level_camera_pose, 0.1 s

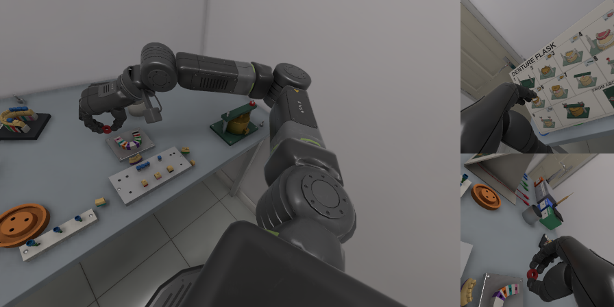R -246 356 335, -25 96 15, -91 -18 -36, 14, tips 15 32 124, 24 61 125, 6 61 125, -10 41 60, -21 40 55. L -432 230 -247, -29 94 18, 81 34 -48, 96, tips 15 12 123, 21 -106 124, 4 -106 125, -13 -107 122, -28 -104 102. Base. Head -60 43. Camera 1200, 16 75 64, 98 -21 0
R438589334475596515409482464014t500500500i500500500m500500500r500500500l500500500 L392558188471594518581534452096t500500500i500500500m500500500r500500500l500500500 B500500500 E500500

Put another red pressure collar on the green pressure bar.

R454586340474594522409483464000t500505499i500497499m501498499l501499500 L392557188471594518581534452096
